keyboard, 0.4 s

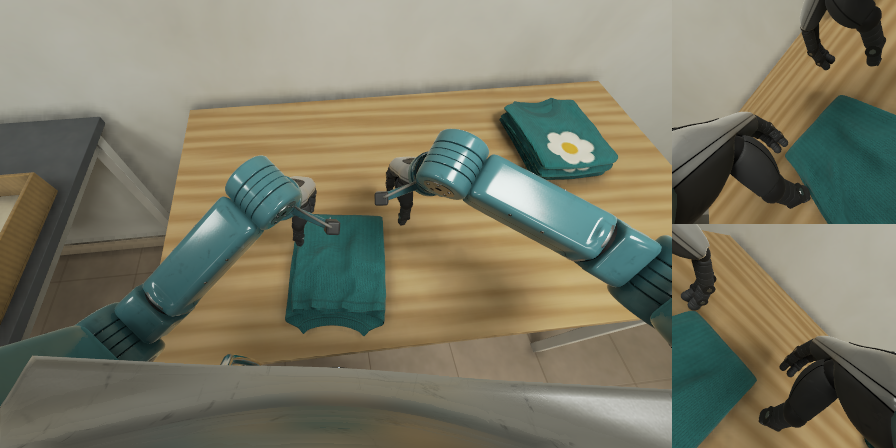R 120 499 341, 1 99 -10, -11 10 99, 62, tips 15 8 125, 21 85 126, 4 85 125. L -61 506 301, -2 99 -10, -14 -10 -98, 63, tips 15 -7 125, 21 -86 125, 4 -85 126. Base. Camera 1401, 0 86 51, 100 0 0

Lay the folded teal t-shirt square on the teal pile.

R> a8 f1 w4 k3 e1 j1 x13 thumb 0 6 0 index 0 -7 0 middle 0 -6 0 L> a2 f1 w14 k3 l1 x14 thumb 0 -8 0 index 0 8 1 middle 0 8 0
